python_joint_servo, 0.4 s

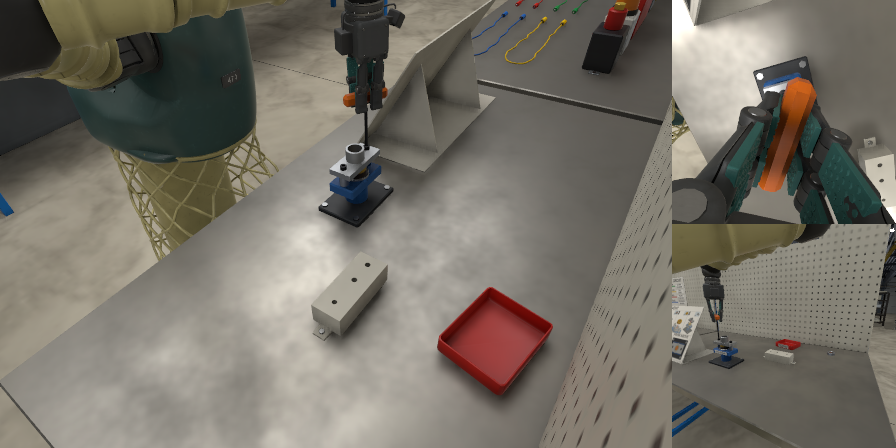R joints 118 36 79 116 -67 -85 -159, 605 -36 1079, 0 1 -100, 83 -56 0, 17. Torso joints 586. Base. Camera 1014 -677 1458, -46 58 -67, 82 57 -6
arm.servo_j([2.055, 0.625, 1.377, 2.025, -1.177, -1.488, -2.779])
arm.gripper.move(0.017)
torso.move(0.586)
base.move(0.000, 0.000, 0.000)

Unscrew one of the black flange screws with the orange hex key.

arm.servo_j([2.083, 0.621, 1.354, 2.020, -1.157, -1.477, -2.605])
arm.gripper.move(0.000)
torso.move(0.585)
